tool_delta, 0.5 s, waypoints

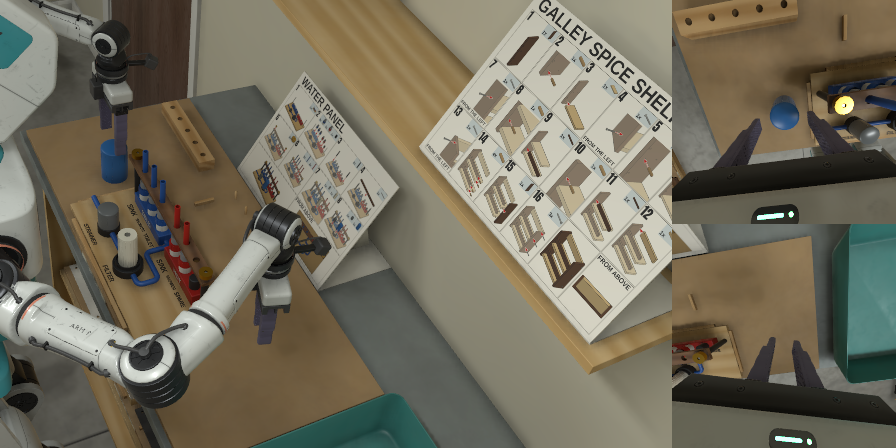R 60 1248 997, 0 100 0, 21 -1 -98, 32. L -303 1321 1560, -1 100 -1, 48 0 -87, 86. Base. Camera 1452, 11 69 71, 99 -15 0

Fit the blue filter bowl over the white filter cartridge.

R500500500 L501501512500500500500 B500500500
